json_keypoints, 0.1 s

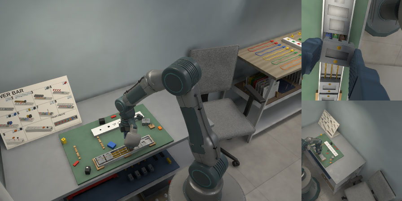R 420 129 901, -14 2 -99, -97 21 14, 47. Base. Camera -285 532 1862, 62 -46 -64, -59 -81 1
{"arm": {"points": [436.4, 126.9, 1020.1, 452.3, 122.2, 896.6, 387.6, 136.0, 905.9]}, "base": [0.0, 0.0, 0.000]}

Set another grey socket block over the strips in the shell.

{"arm": {"points": [447.3, 182.2, 1012.8, 459.2, 180.3, 889.8, 401.4, 187.7, 898.2]}, "base": [0.1, -0.2, 0.000]}
